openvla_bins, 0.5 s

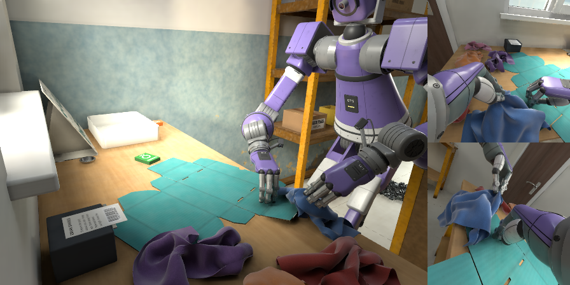R 160 159 771, 1 100 -2, 8 -2 -100, 0, tips 14 53 120, 23 46 124, 3 51 124, -13 51 122. L 234 123 655, -42 59 69, 75 -21 63, 0, tips 15 -39 125, 22 -51 126, 4 -52 124, -12 -47 122. Base. Camera 1155, 2 -94 -33

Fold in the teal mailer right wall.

128 128 128 128 128 128 0 128 128 128 128 128 128 128 128 128 128 128 128 134 124 121 132 127 132 0 128 128 128 128 128 128 128 128 128 128 128 128 128 128 128
